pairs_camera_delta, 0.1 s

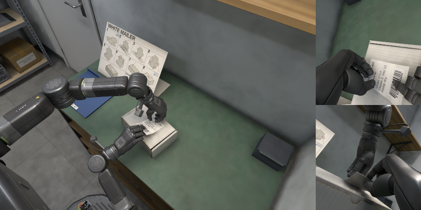R -66 106 847, 70 -20 69, 38 -72 -59, 0, tips 16 44 123, 17 52 125, 7 45 63, -10 43 56, -22 42 51. L -18 64 884, -23 56 80, -97 -16 -17, 11, tips 15 -34 124, 21 -59 125, 4 -60 126, -12 -60 122, -28 -62 109. Base. Camera 862, 0 -59 -81

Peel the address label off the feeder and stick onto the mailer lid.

R: position x=-1 y=+1 z=+2 rotation rx=-1.2 ry=-1.0 rz=+0.8 thumb thumb_x=+6 thumb_y=+29 thumb_z=-16 index index_x=+8 index_y=-33 index_z=-21 middle middle_x=+0 middle_y=+0 middle_z=+1 ring ring_x=+0 ring_y=+0 ring_z=+1 little little_x=+0 little_y=+0 little_z=+0 | L: position x=+3 y=+12 z=+12 rotation rx=+0.0 ry=+0.1 rz=-0.1 grip=-1 index index_x=+0 index_y=+0 index_z=+0 middle middle_x=+0 middle_y=+0 middle_z=+0 ring ring_x=+0 ring_y=+0 ring_z=-1 | base forward=+0 left=+0 turn_left=+0.0
